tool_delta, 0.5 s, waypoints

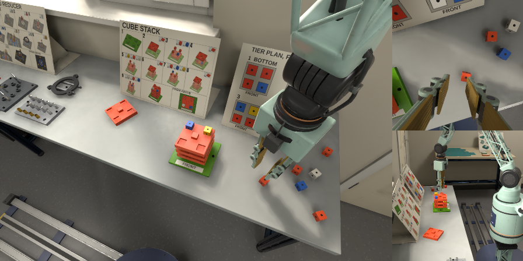R 176 530 247, -2 100 1, 65 2 -76, 37. Camera 619, -3 81 59, 100 4 0

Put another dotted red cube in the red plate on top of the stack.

R503520524498501506500
